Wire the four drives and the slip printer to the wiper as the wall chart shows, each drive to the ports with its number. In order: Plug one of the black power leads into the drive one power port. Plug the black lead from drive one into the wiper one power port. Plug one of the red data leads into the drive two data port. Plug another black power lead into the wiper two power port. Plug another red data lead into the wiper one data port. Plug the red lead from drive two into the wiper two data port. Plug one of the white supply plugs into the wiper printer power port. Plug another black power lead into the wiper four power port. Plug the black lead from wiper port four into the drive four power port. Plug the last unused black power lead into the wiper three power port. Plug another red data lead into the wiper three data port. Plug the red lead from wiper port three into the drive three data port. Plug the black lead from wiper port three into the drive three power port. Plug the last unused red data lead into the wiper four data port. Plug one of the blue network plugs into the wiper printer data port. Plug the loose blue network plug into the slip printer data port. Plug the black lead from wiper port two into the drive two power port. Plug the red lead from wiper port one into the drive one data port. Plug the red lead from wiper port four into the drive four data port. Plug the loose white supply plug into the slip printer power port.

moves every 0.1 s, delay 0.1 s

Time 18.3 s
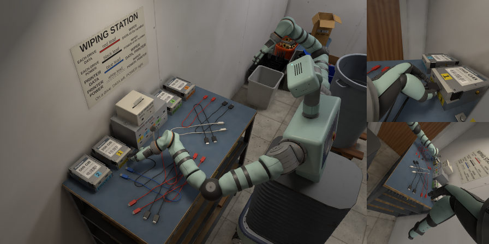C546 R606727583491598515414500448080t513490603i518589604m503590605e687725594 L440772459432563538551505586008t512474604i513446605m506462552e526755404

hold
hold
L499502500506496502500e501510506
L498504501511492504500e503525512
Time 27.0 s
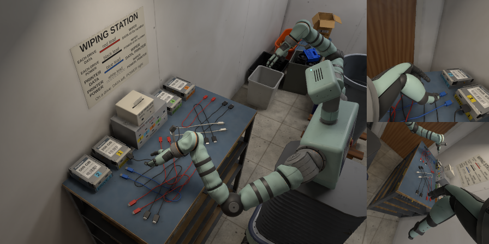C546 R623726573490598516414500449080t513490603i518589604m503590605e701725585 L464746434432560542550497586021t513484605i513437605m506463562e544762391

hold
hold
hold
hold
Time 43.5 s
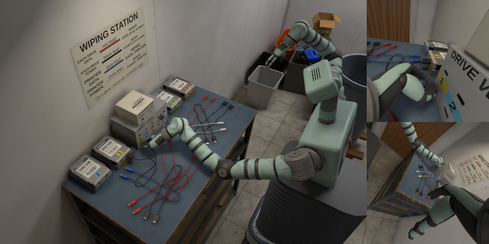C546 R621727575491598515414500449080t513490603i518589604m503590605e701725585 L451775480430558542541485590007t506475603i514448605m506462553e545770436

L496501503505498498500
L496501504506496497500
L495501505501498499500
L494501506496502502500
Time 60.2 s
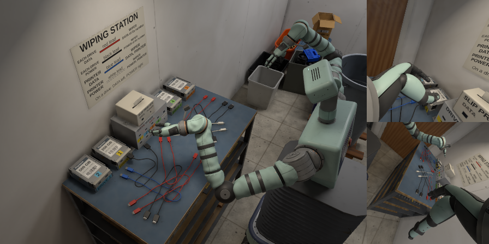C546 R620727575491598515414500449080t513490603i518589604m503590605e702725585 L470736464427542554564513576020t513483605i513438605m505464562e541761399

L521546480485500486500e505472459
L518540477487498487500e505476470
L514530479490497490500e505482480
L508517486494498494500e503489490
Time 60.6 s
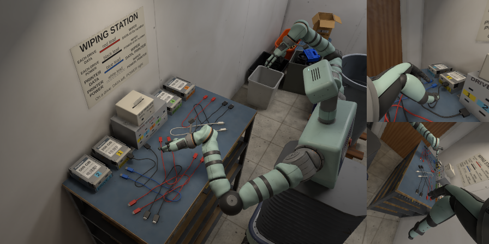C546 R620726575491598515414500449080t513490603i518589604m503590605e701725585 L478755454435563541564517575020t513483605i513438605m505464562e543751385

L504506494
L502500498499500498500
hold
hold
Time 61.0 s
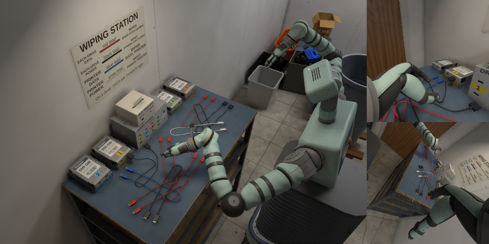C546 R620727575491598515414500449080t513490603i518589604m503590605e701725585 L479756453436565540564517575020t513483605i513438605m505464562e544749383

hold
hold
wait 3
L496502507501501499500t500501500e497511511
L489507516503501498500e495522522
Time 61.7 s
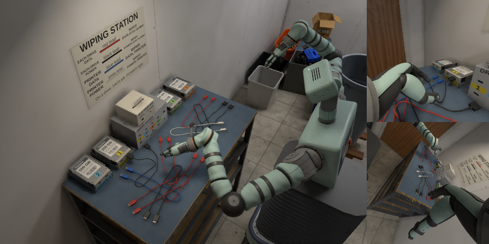C546 R620727575491598515414500449080t513490603i518589604m503590605e702725585 L478757454437566541565516574020t513483605i513438605m505464562e543751385

L482512524504502497500e494529531
L478515528505503496500e495530536
L478517528506504495500e496520533
L480518525505504495500
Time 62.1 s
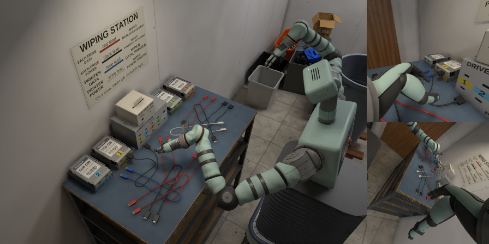C546 R620727575491598515414500449080t513490603i518589604m503590605e701725585 L468766468445567549569504572021t513484605i513438605m505464562e541762399

L486517517504503497500
L493515509
L498508504501501500500
L500501501501500500500
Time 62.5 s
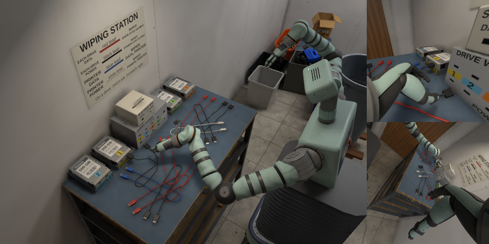C546 R620727575491598515414500449080t513490603i518589604m503590605e702725585 L465771472447567552571501570021t513484605i513438605m505464562e541764404

hold
hold
L494502505501500501500
L487505511502501502500
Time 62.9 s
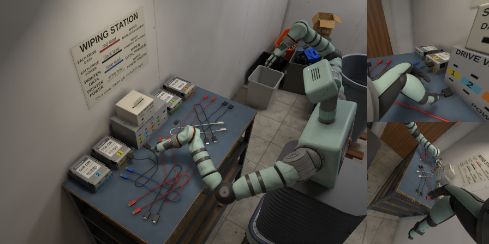C546 R620727575491598515414500449080t513490603i518589604m503590605e702725585 L464772473447566553571500571021t513484605i513438605m505464562e541764405

L485508515502501502500
L484509516503500502500
L487513513502500502500
L492516508
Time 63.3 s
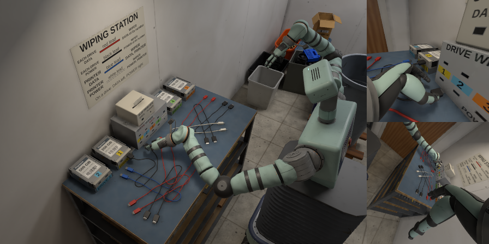C546 R620727575491598515414500449080t513490603i518589604m503590605e702725585 L457777480446563555571500570021t513484605i513438605m505464562e540764413

L496515503e500501507
L499510501
L501504499
hold
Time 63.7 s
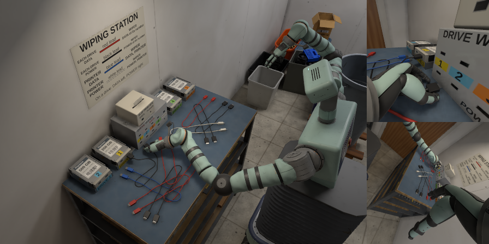C546 R620727575491598515414500449080t513490603i518589604m503590605e702725585 L455782481445563555571500570021t513484605i513438605m505464562e540765414

L501499499
hold
Lt499496500i500502500
Lt499494500i500508500
Li500510500
Lt499494500i500505500
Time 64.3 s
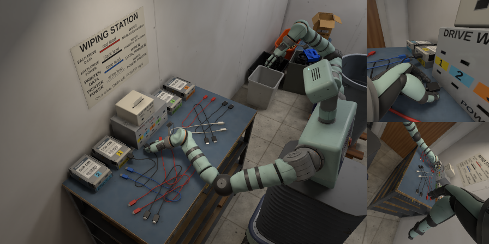C546 R620727575491598515414500449080t513490603i518589604m503590605e702725585 L456782481445563555571500570014t513480605i513443605m505464562e540765414

Lt499494500i500504500
hold
Lt500492498i501508498
Lt501486495i503515495m500500498
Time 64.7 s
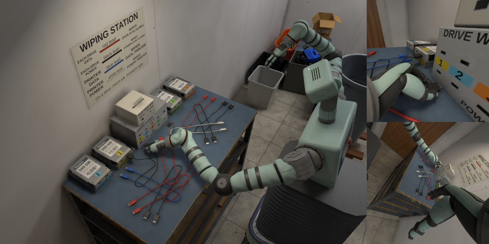C546 R620727575491598515414500449080t513490603i518589604m503590605e702725585 L456782481445563555571500570010t514477605i513446606m505464562e540765414

Lt500489496i502512496m500500497
Lt499492497i501509497
Lt500492498m500500497
Lt500491498m500500497
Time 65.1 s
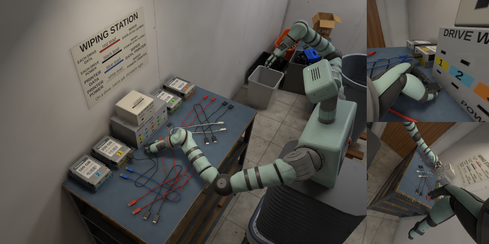C546 R620727575491598515414500449080t513490603i518589604m503590605e702725585 L455782481445563555571500570009t514477604i513447605m506464558e540765414

hold
L501496499t500489497i501510497m500500497
L503484498500499500500t500485496i502513496
L505471495500496500500t501485495i502514495m500500497
L506468489500488500500t501484495i502515495
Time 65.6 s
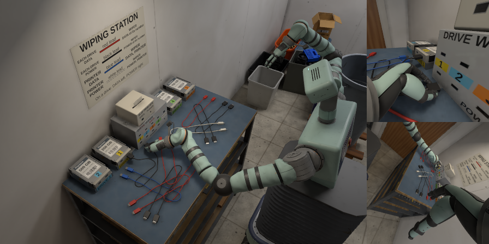C546 R620727575491598515414500449080t513490603i518589604m503590605e702725585 L456778481445563554570500571009t513477604i513447605m506464555e540764414

L505473486499481500500t502483495i503517494m500499498
L499494492499485500500t502480493i504520492e502505524
L493514500499493500500t502477491i504523490
L495514501499497500500t503473489i504526488
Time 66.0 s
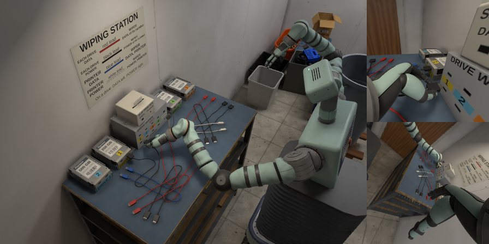C546 R620727575491598515414500449080t513490603i518589604m503590605e702725585 L456772477435564542555501584008t513476604i516448605m506463553e540765421

L499504500t504477492i500523490
R502498498 Lt505479493i501522491m500499499
Lt504486496i501514495
Lt503487496i502512496
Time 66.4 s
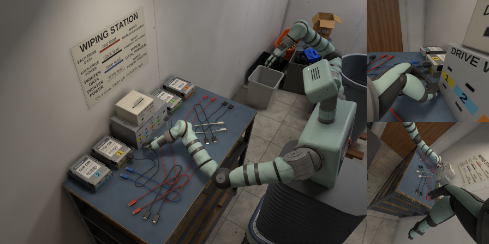C546 R620726575491598515414500449080t513490603i518589604m503590605e702725585 L455775477434564540553501585009t513477604i513448605m506462553e541765422

Lt502488497i502510497
L500499499500501500500t501490497i502509497
L499498499499504500500i501510497
L497497500499507499500t500488497i501511496
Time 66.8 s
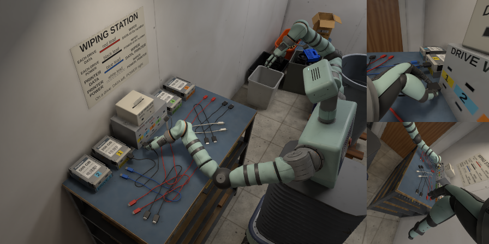C546 R620727575491598515414500449080t513490603i518589604m503590605e702725585 L455775477435564541554502584010t515477604i513447605m506462552e540765421

L496498500499506499500t500486496i502513495
L496498500500504500500i502514495
L497498500500501500500t500485496i502514495
L498499499500498500500
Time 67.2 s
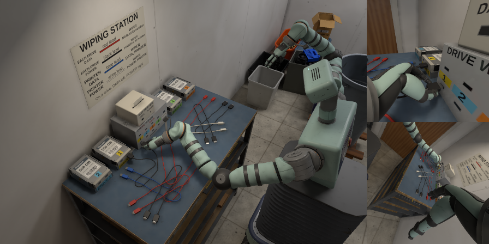C546 R620727575491598515414500449080t513490603i518589604m503590605e702725585 L453775478439565545561502580010t514477604i513448605m506462552e540764421

L499499498500496500500i502515495
L500498499500494500500t503482494i503516494
L500499500500492500500t504479493i503519493
L500499500500491500500t505475491i504522491
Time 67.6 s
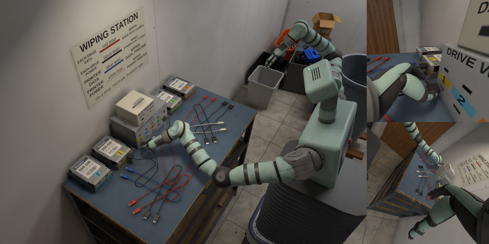C546 R620727575491598515414500449080t513490603i518589604m503590605e702725585 L452775478436565540555502584010t512477604i513448605m506462552e540764425

L500499501500491500500t505472489i505524488
L500499503500492500500t506470487i506526486
Lt506469487i505527486
Lt506471488i505525488
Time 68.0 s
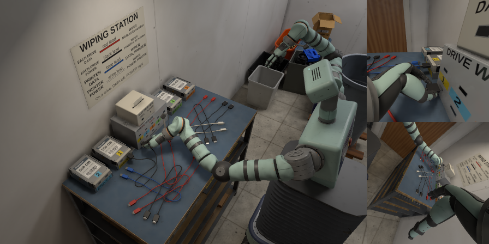C546 R621727575491598515414500449080t513490603i518589604m503590605e701725585 L453774479432565533545502589009t512477604i513449605m506462552e541763431

Lt506472489
Lt506474490i504523490
L499500499501499502500t506477491i504520491
L500502499506499507500t506478492i504519492e505513500
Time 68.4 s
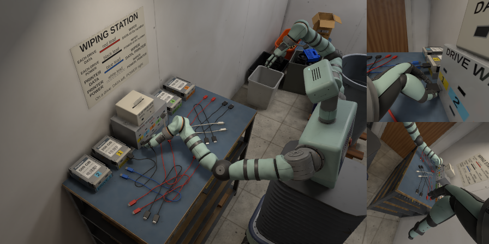C546 R621727575491598515414500449080t513490603i518589604m503590605e701725585 L453774479431565533545502589009t512477604i513448605m506462552e541763431

L500503499511499511500t506480493i503518493e509522499
L499502499511496507500e508516506
L498501501509495501500t503476491i499523489e506506515
L497500501502498500500t503472489i504526487e504503513
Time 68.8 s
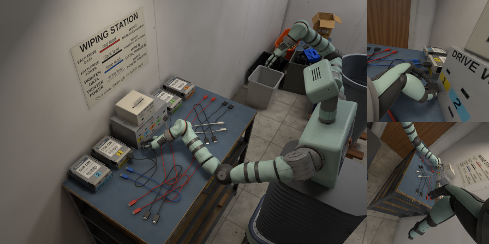C546 R621727575491598515414500449080t513490603i518589604m503590605e701725585 L453775479424553538541492591009t512476604i513448605m506462552e544770432

L497500501496501501500t504474490i505525489e503502509
L498501500499499500500t505475491i505524489e504502512
L498500501505496498500t506476492i504523490e504500515
Lt506477492i504522490
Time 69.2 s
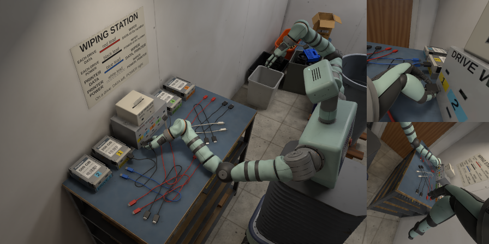C546 R621726575491598515414500449080t513490603i518589604m503590605e701725585 L452775479424554537540493592008t509476604i513448605m506462552e546772436

Lt507478493i504521491
Lt507480493i503520491
L498500500t507480494i503520492
Lt507480494i503519493
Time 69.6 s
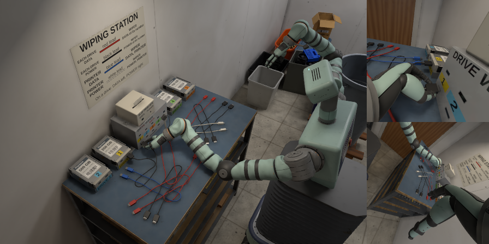C546 R621727575491598515414500449080t513490603i518589604m503590605e701725585 L452775480424554537538491592008t510476604i519448605m506462552e546772437

Lt506476491i498524489
Lt503487494i498508496
Lt503496498i498501499
Lt504499501i499500501m500501501
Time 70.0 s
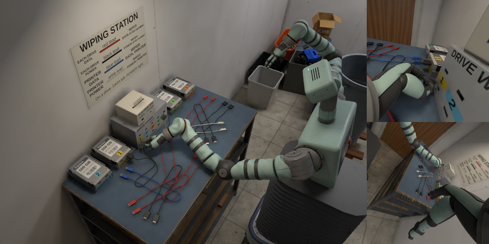C546 R620727575491598515414500449080t513490603i518589604m503590605e701725585 L452775480424554537538491592000t509461599i516464600m506462552e546772437

L500498498500501499500t505504503i499496503m500501502
L499498498500503497500t505512505i498490506m500502510
L498498499500503496500i498492505
L498499499500502497500i499494504
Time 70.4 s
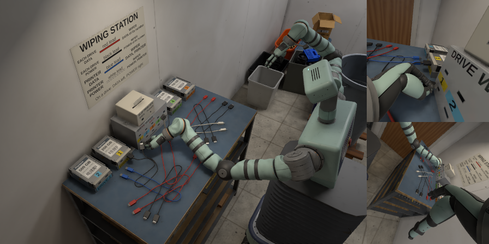C546 R621727575491598515414500449080t513490603i518589604m503590605e701725585 L452775480427556539540490591000t509466602i515460603m506464557e545771437

L498499500502499497500t502498500i500502499
L498500501504496497500t502480493i503517491m500499499
L499499501502498499500t504466483i506528481m500500497
Lt505464478i507530477
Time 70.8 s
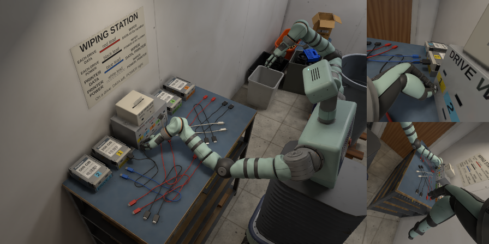C546 R620727575491598515414500449080t513490603i518589604m503590605e701725585 L450775481428558539538485592000t512468603i515461603m506463561e545769439

Lt507467479m500500497
Lt505509504i498491505m500500503
Lt505503504i498490507m500500502
Lt507490496i501503498m500501500
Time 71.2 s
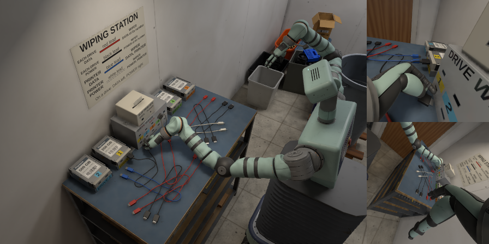C546 R620727575491598515414500449080t513490603i518589604m503590605e701725585 L450775481428558539538486591000t508458600i516470600m506463561e545769439

Lt509475483i505520482m500500497
L501498499t508478484i504518484e505503511
Lt507483488i503513489m500500497e512507522
Lt506491496i500500501m500500498e515507527
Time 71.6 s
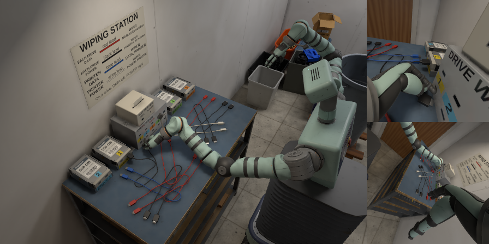C546 R620727575491598515414500449080t513490603i518589604m503590605e701725585 L450775481428558539538486591000t510447594i519483590m505461559e548771443

Lt504499500i499493506m500500498e515503528
Lt503505503i498489508m500500498e515500528
Lt501519508i497477513m500503504e514496528
L501499499e514492528
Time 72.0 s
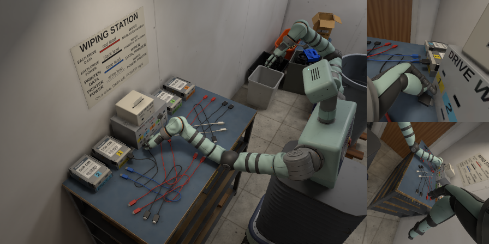C546 R620727575491598515414500449080t513490603i518589604m503590605e701725585 L450775481429558539538485591000t510451597i518477595m505460558e555772455

Li498481509e513488527
Li500488505e511486525
Lt503509502e510483523
Le509480521
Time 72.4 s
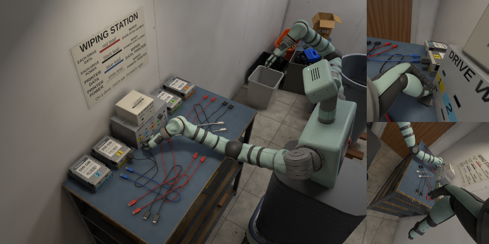C546 R620727575491598515414500449080t513490603i518589604m503590605e701725585 L450775480428558539538486591000t508462602i516463603m505463562e561766466

Lt503505501e507478519
Lt503505502i501494502e506476517
L501498499e504474515
Lt501501501i500499500e502478511
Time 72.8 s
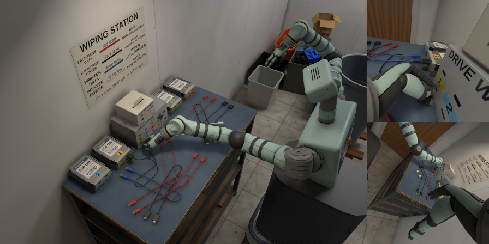C546 R620727575491598515414500449080t513490603i518589604m503590605e702725585 L450775481428558539538486591000t510468603i517456606m505463562e564756474

Lt501499500i499500500
Lt501498500i499501500
Li499501500
Lt501498501
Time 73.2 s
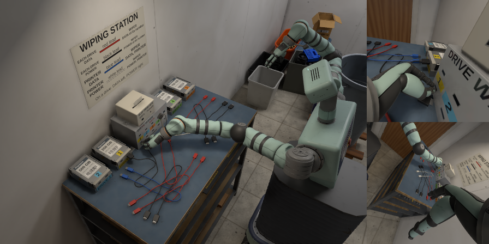C546 R620727575491598515414500449080t513490603i518589604m503590605e701725585 L450775481428558539538486591000t511467604i516456606m505463562e565754476

Lt501502501i499498500
L501499499t501507501i498491500
Lt501513500i499484500
L501499498499502501500t501515500i498483499e499507496
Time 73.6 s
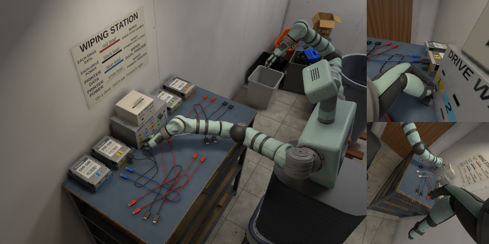C546 R620727575491598515414500449080t513490603i518589604m503590605e701725585 L450775481428558539538486591000t512470605i515453606m505463562e565754476

L501499497497506502500e501513496
L504499495496507502500
L508499494496506502500e508513501
L510499492496506502500e509515500
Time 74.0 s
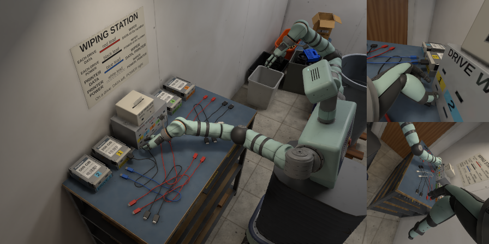C546 R620727575491598515414500449080t513490603i518589604m503590605e701725585 L451775480430558542545491589019t513483605i513439605m505463562e567759476

L510499492496506502500e509514500
L510499492496506503500e509514500
L510499492497506503500e508514499
L507499495498504501500
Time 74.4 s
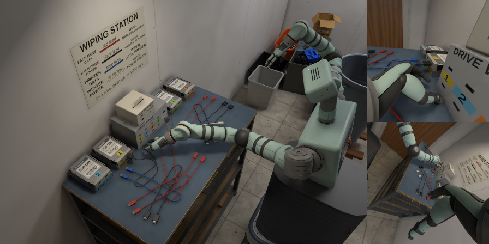C546 R620727575491598515414500449080t513490603i518589604m503590605e701725585 L456775477432558545555499584020t513483605i513438605m505463562e572765476

hold
hold
hold
hold
L500498497
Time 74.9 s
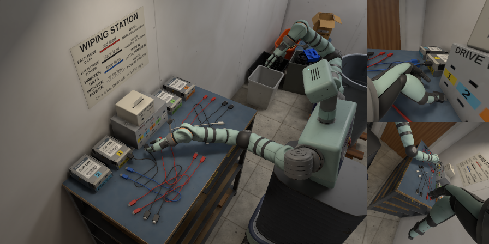C546 R620727575491598515414500449080t513490603i518589604m503590605e701725585 L457776477433558545556500583020t513483605i513438605m505463562e573766476

hold
L500499497
hold
hold
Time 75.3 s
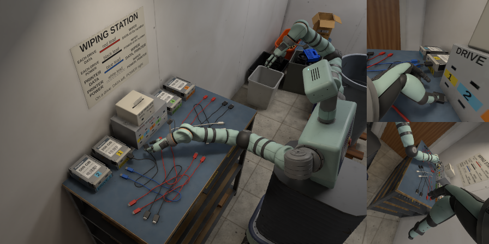C546 R620727575491598515414500449080t513490603i518589604m503590605e701725585 L457776476433558545556500583020t513483605i513438605m505463562e572766476

hold
Le497511491
Le493523482
Le491526477
L500499498e489524474
